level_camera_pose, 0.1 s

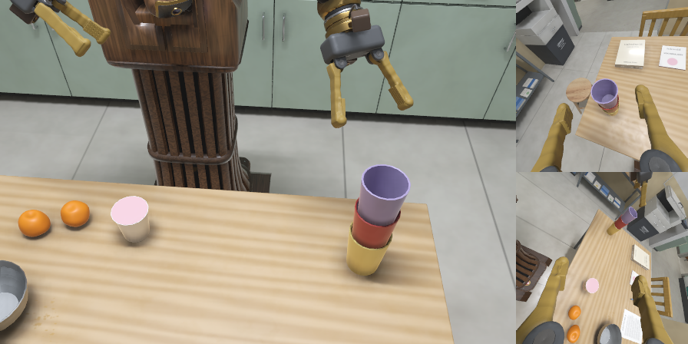R -277 422 693, 73 64 -25, 2 -38 -92, 100. L 172 461 557, 28 63 -73, -93 0 -36, 100. Camera 785, 0 73 68, 100 0 0
R431606423573564475502462408100 L543615389528563427407500464100

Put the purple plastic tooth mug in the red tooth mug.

L542611393528563428407500464100
